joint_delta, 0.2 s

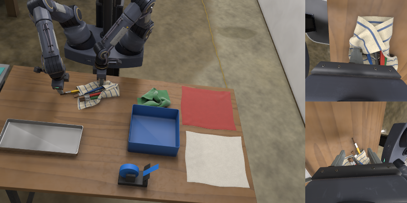R joints -2 50 13 66 -23 95 -71, 502 -155 111, -42 -1 -91, -91 -5 42, 70. L joints -26 42 6 114 -34 40 -24, 368 20 15, 0 0 -100, 99 11 0, 0. Torso joints 415. Base. Camera 1624 181 1248, -68 7 -73, -3 99 12

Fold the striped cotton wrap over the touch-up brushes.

R503456514588480411481498 L501502500500501499500502 B500500500
